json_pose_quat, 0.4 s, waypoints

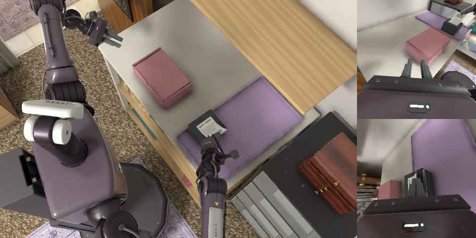R 515 -22 130, 56 60 -57, 16 -75 -64, 0. L 316 533 153, 70 -50 -51, -59 -81 0, 22. Base. Camera 210 -328 1312, 15 34 -93, 91 -42 0
{"right": {"position": [0.515, -0.022, 0.130], "rotation": [0.350, -0.885, 0.030, -0.304], "gripper": 0.000}, "left": {"position": [0.316, 0.533, 0.153], "rotation": [0.152, 0.828, -0.268, 0.469], "gripper": 0.022}, "base": [0.000, 0.000, 0.000]}

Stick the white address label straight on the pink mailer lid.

{"right": {"position": [0.511, -0.002, 0.183], "rotation": [0.351, -0.885, 0.031, -0.305]}, "left": {"position": [0.316, 0.532, 0.153]}}
